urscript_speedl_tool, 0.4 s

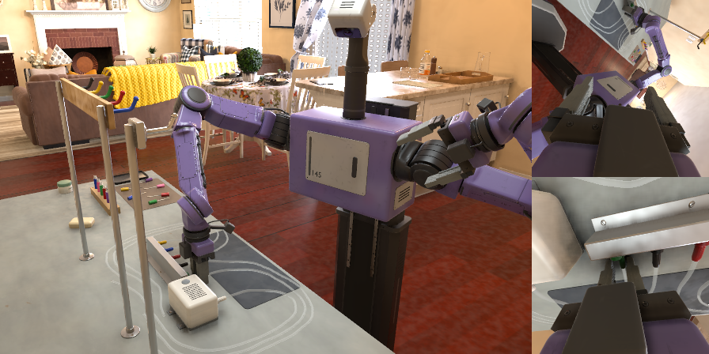R -177 662 1011, 1 100 0, -57 0 82, 24. L 301 271 827, -63 54 56, -59 -80 11, 94. Base. Camera 674, 0 35 94, 100 0 0

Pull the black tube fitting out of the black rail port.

speedl(in_tool([0.014, 0.038, -0.110, -0.01, 0.02, 0.00]), a=5) # right
rq_move(183) # right
speedl(in_tool([0.000, 0.000, 0.000, 0.00, 0.00, 0.00]), a=5) # left
rq_move(0) # left
set_base([0.000, 0.000, 0.000])
